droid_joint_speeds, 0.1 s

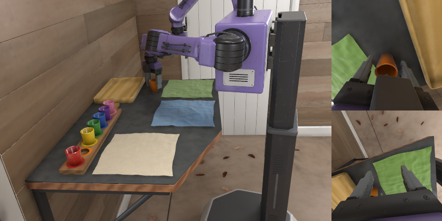R joints 165 19 -2 120 -11 -54 -69, 427 -303 142, 0 0 -100, -100 -8 0, 70. L joints 94 -14 70 53 79 91 -77, 514 -131 36, 0 0 -100, 91 -41 0, 67. Torso joints 750. Base. Camera -89 1148 540, 36 -83 -42, -93 -36 -8

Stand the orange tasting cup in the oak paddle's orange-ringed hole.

[0.00, 0.00, 0.00, 0.00, 0.00, 0.00, 0.00, 0.26, -0.01, 0.02, 0.00, 0.03, 0.00, -0.02, 0.02, 0.28, 0.000, 0.000, 0.000, 0.00]
